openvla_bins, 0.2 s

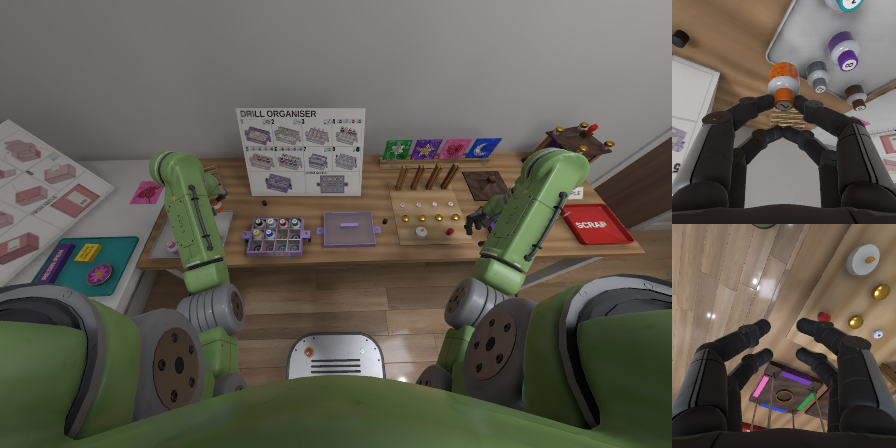R 418 31 646, 0 53 85, -50 -74 46, 26, tips 18 -21 146, 18 21 147, -18 21 147, -18 -21 147. L -404 -90 718, -27 9 96, -85 44 -28, 15, tips 18 15 147, 18 -16 146, -18 -7 143, -18 5 143. Base. Camera 685, 0 -52 -85

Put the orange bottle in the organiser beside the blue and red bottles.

128 128 128 128 128 128 53 128 128 128 128 128 128 128 128 128 128 128 128 170 132 126 129 129 129 1 128 130 128 128 126 130 128 125 129 128 131 129 128 128 128
